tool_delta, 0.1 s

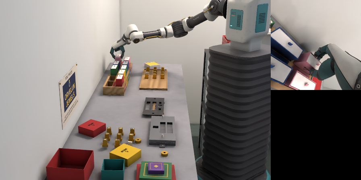R -120 627 2435, 3 95 31, -100 0 8, 31, tips 15 24 124, 24 70 125, 6 70 125, -10 43 56, -22 42 51. Base. Camera 738, 0 34 94, 100 0 0

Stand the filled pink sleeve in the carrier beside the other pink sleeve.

R504500513500500500485t500513497i499493498m500494498r500500500l500500500
